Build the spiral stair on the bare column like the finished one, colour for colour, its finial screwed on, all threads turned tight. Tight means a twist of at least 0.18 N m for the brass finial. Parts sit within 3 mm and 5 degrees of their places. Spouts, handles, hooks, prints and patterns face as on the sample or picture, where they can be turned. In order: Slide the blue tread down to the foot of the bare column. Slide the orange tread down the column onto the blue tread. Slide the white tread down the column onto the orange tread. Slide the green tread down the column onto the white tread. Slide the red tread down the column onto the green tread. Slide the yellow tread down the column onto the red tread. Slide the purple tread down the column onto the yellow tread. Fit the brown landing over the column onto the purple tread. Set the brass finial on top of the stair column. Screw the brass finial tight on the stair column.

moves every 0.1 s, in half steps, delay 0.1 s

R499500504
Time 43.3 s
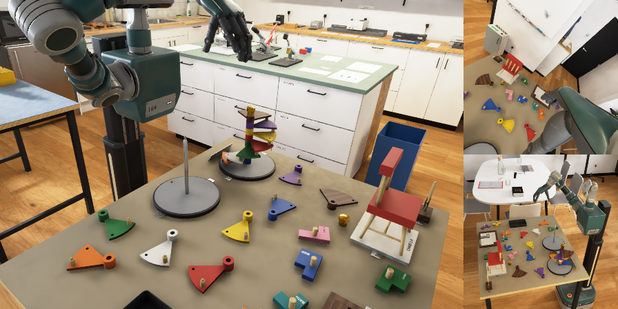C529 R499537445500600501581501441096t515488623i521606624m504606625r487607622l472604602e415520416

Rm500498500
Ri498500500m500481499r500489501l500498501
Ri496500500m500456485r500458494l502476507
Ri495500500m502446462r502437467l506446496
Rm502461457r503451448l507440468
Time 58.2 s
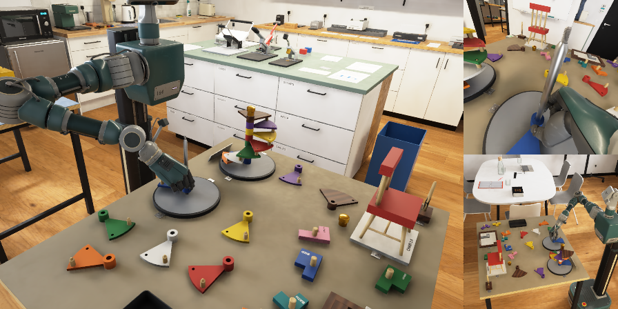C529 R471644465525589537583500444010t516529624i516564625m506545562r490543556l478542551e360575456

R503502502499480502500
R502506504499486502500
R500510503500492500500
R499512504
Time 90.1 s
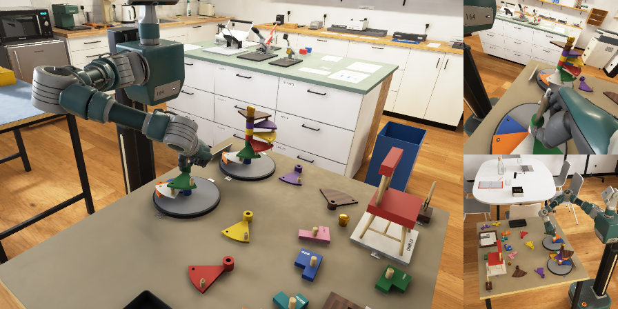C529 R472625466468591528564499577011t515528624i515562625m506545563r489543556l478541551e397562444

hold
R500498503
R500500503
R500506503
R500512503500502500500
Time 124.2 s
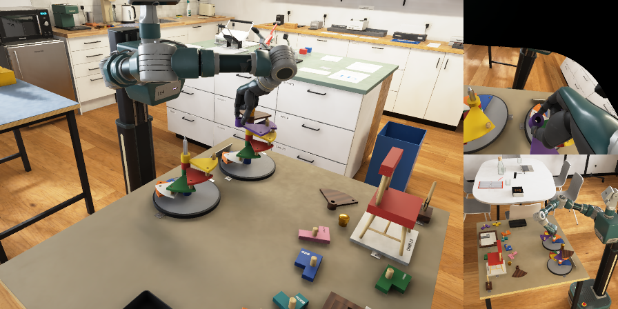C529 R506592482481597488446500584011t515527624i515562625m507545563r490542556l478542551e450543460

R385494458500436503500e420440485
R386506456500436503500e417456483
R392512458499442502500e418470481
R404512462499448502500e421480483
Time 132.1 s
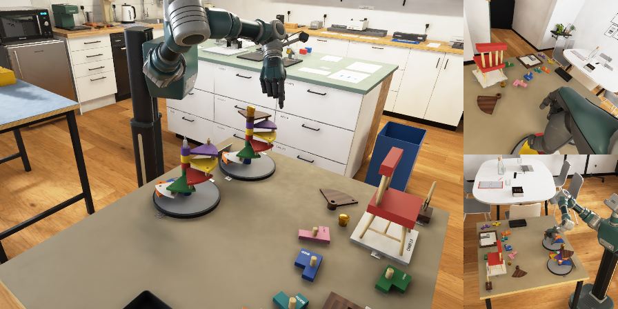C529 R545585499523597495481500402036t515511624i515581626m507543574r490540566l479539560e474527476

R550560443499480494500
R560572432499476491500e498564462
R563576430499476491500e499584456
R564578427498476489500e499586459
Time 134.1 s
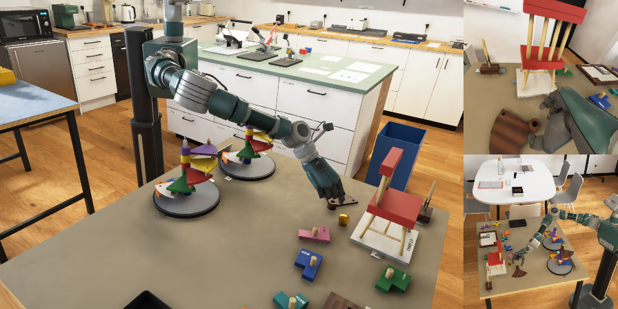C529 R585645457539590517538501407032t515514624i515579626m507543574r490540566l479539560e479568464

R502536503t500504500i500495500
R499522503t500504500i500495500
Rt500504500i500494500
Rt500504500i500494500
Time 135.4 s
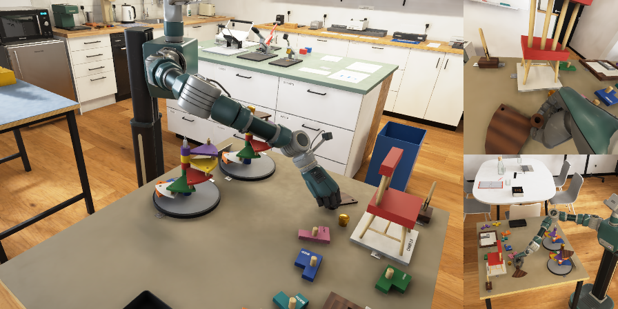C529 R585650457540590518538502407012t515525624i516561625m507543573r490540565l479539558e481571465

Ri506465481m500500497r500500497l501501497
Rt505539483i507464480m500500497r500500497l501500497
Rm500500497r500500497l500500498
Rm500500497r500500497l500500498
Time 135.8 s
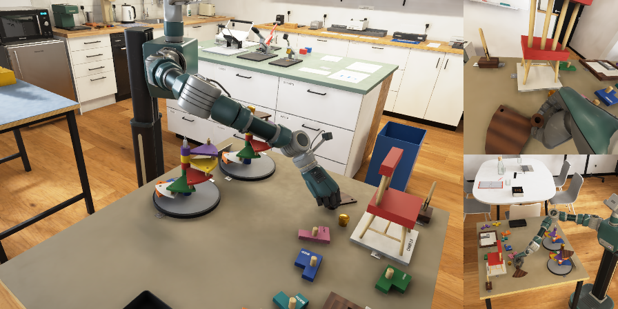C529 R585650457540590518538501407011t514526624i516561625m507543569r490540561l479539555e481571465

hold
Rm500500497r500501497l500501498
R497496502
Rm500500497l500501498
Rm500501498r499501499
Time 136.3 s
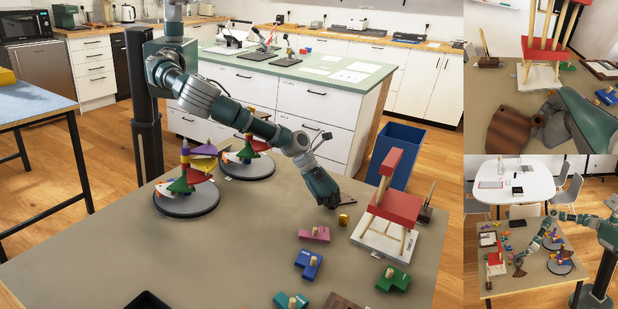C529 R585650457540590518538502407011t514526624i515561625m507544565r490541557l479540552e481571465

hold
R498486504
R498466504t506539483i508464481m500501499r500502499l500501499
R481438504500498500500e472468489
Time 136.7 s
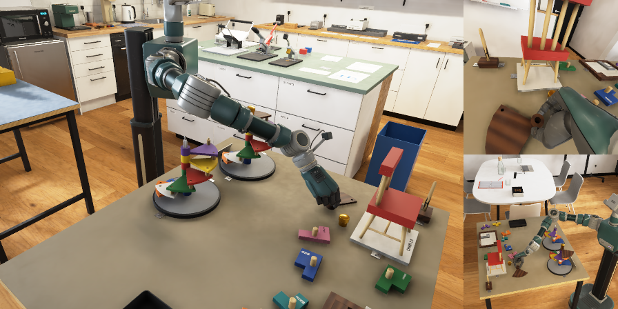C529 R585649457540590518538501407011t514526624i515561625m507545563r490542557l478541551e480570464

R454416504500496500500
R421408508500494500500
R397418510501492502500
R383428511501490502500e367512468
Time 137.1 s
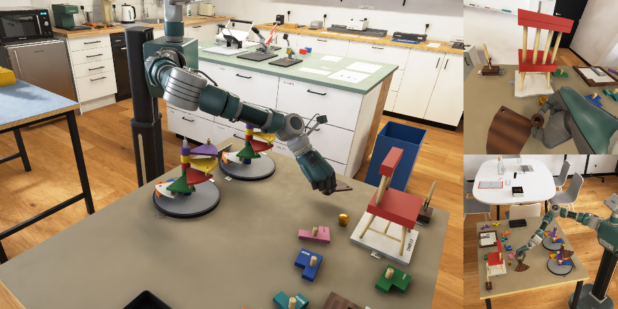C529 R574632457539590518540501409012t515526624i515561625m507545563r490543556l478542550e462563458

R381434511500490500500
R378434510500490500500
R379434512500490500500
R379434512500490500500
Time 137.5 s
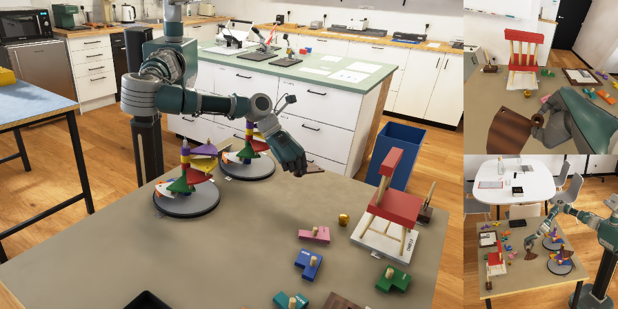C529 R549619459538590521546501411012t515526624i515561625m507545563r490543556l478542550e434570455

R379436512500490500500
R379436512501490502500
R379436512501490502500e398568540
R379434512501490502500e408570545
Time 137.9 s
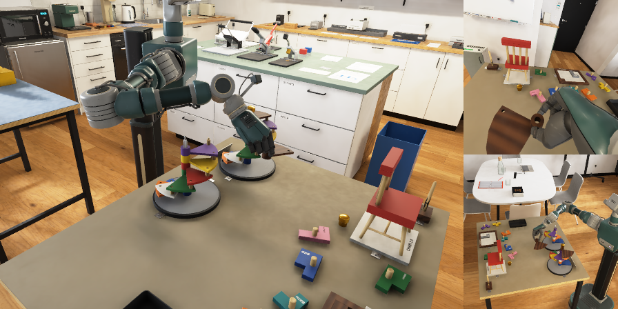C529 R525605461537590523552500415012t515526624i515561625m507545563r490543556l478542550e410583461

R378436510500490500500e419568551
R376442511500490500500e428562555
R372454511501490502500e433564559
R369470510501490502500e435566567
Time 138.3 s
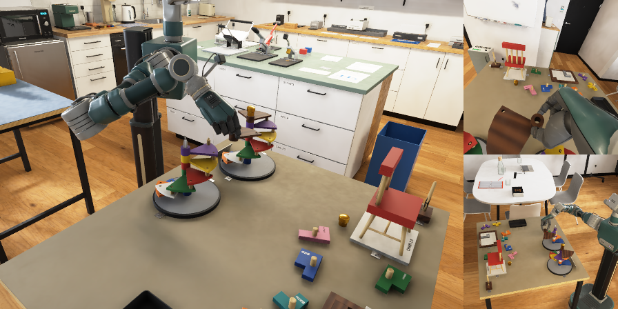C529 R500593463536590525558499418012t515526624i515561625m507545563r490543556l478542550e395596472

R367490511501490502500e439570578
R385504510501492502500e447562576
R416508508501494502500e463544559
R451508504501496502500
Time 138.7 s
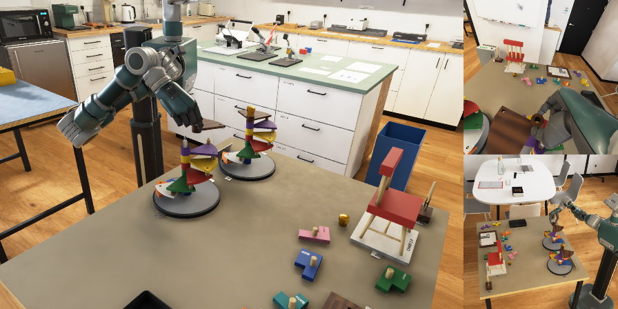C529 R475592464534590527562499422012t515526624i515561625m507545563r490543556l478542550e385608487

R479504501
hold
hold
hold
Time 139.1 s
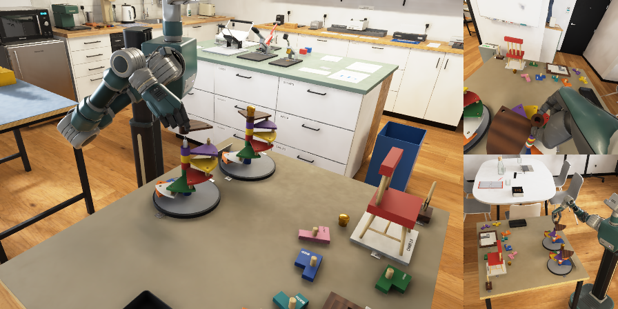C529 R470593464534590527563500422011t515527624i515561625m507545563r490543556l478542550e384609489

R502498503
hold
R504506502502500496500
R504514502505500492500
R501526502
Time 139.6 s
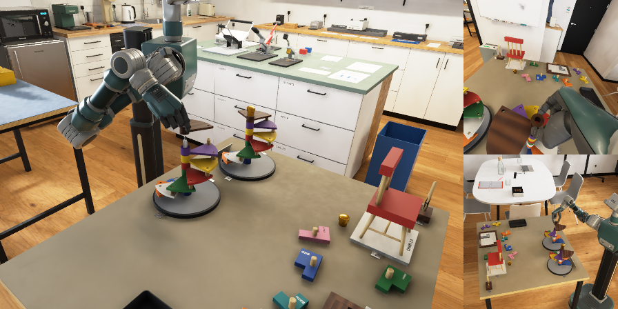C529 R471594465536589529563500422011t515527624i515561625m507545563r490543556l478542550e384611490

R501532502
R501532502e495522524
R501528502e500522519
R502516503e500514512
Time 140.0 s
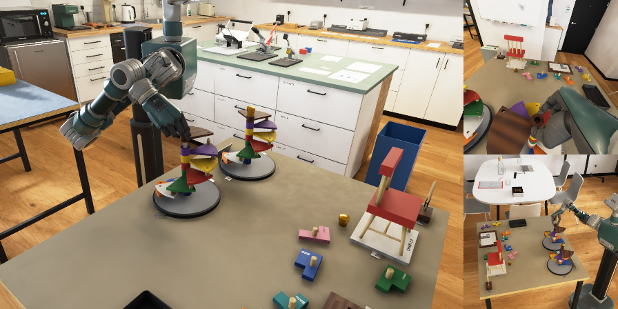C529 R471601465537588529563500422011t515527624i515561625m507545563r490543556l478542550e383615495

R502506503e499504505
hold
hold
hold
hold
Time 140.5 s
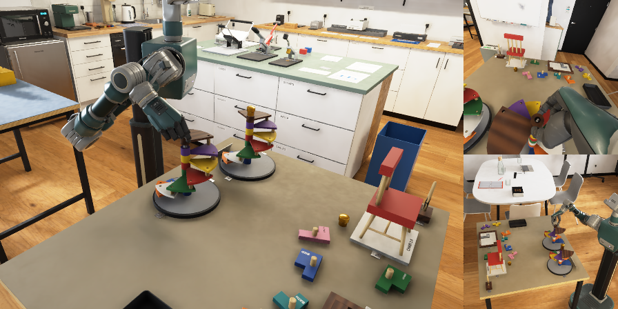C529 R471602465537588529563500422011t515527624i515561625m507545563r490543556l478542550e382615496

R503498501
R505500501
Rt507538483
hold
hold
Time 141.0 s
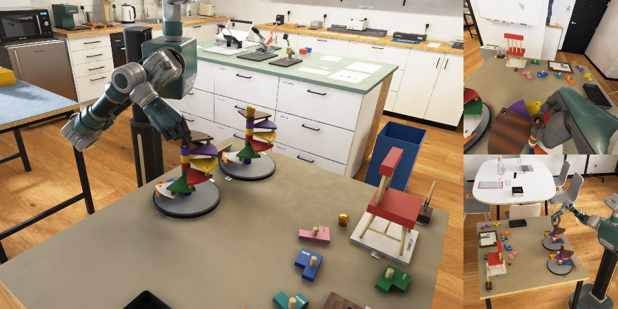C529 R471602465536588529563500422011t515527624i515561625m507545563r490543556l478542550e382615496

R504506502500498500500
R504512502
R503514501500496500500
R504512502
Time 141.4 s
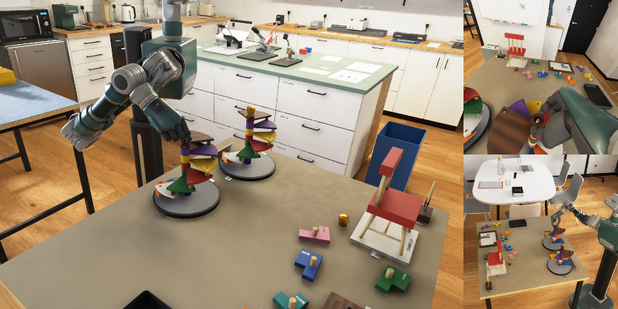C529 R471603464536588530564500423011t516527624i515561625m507545563r490543556l478542550e382616497

R504508502
hold
hold
hold
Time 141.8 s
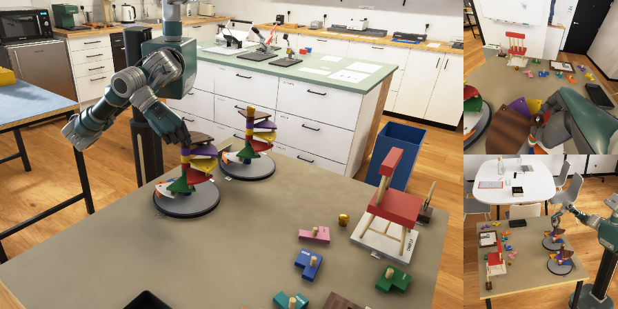C529 R471604464536588530565500424011t516527624i515561625m507545563r490543556l478542550e382616497

R504500502500496500500
R504500502500494500500
R505500501500492500500
R507500503500492500500
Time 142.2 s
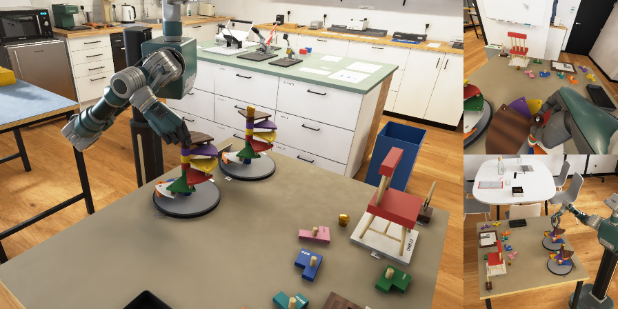C529 R471604464535588531567500426011t517526624i515561625m507545563r490543556l478542550e382616497

hold
hold
R505498504t502530489i505472487
R504496502t501511497i502490497
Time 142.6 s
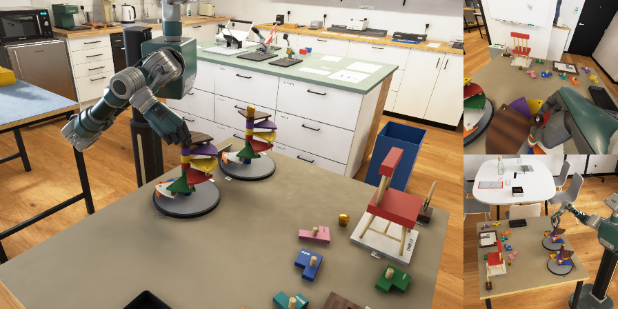C529 R471604464534588532569500428012t516526624i516561625m507545563r490543556l478542550e382616497

Rt501500500i500501500
R504496502t501499500i499501500
R504488502t501499500i499502500
R505476501t501499500i500502500e508494482
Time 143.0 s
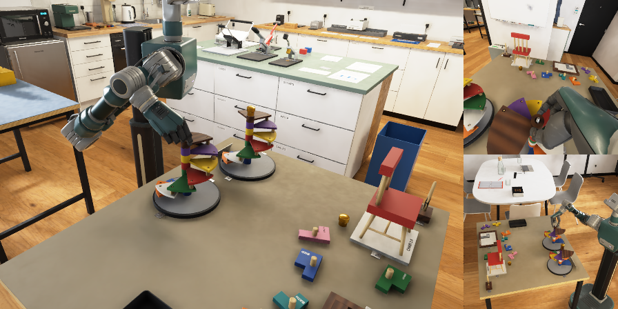C529 R471603465534588532569499428016t516524624i515564626m507545563r490543556l478542550e382615496

R515456498t501496500i500506500m500500502r500499501l500499501e518480459
R526440496t500492500i500511500m500501504r500500503l501497503e525464444
R532444495t499488500i500515500m500499506r500499505l500499504e525460444
R528460497t499491500i500512500m499500506r500497505l500499503
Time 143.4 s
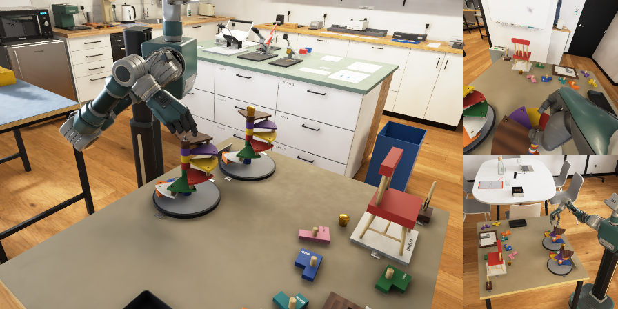C529 R475593464534588532569500428029t516516624i515575626m507545567r490543559l478540553e387609486

R518480499t499496500m499499505r500498505l501499505
Rm500499505r500499505l501499504
Rl501500504
hold
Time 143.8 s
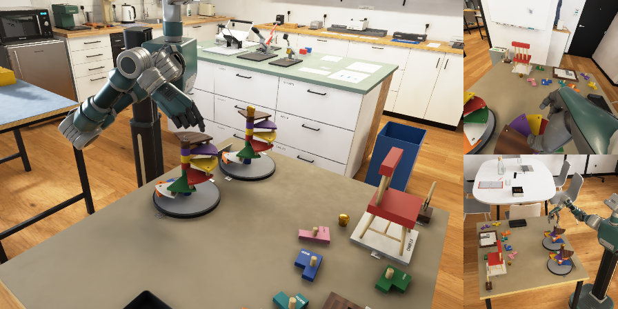C529 R477591463534588532569500428036t515512624i515582626m506544573r490540565l479539558e388607483

hold
Rt500497500i501504500m499500504
Rt500490501i503512501m499504523
Rt500482500i505518500m498527544
Rt500481498i506516499m499552543
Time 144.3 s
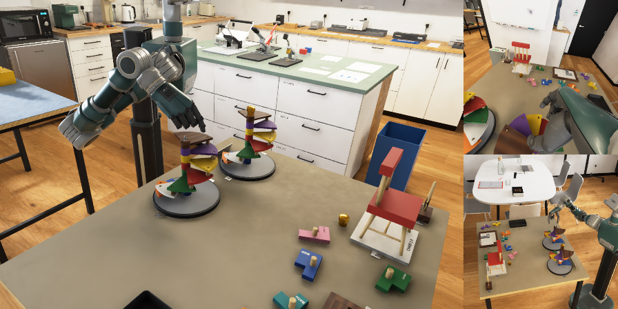C529 R477591463534588532569500428048t515505625i517591627m506545590r490540566l479539559e388607483

Rt500486498i506511498m500551525
Rm503536506
Rm502517500
hold
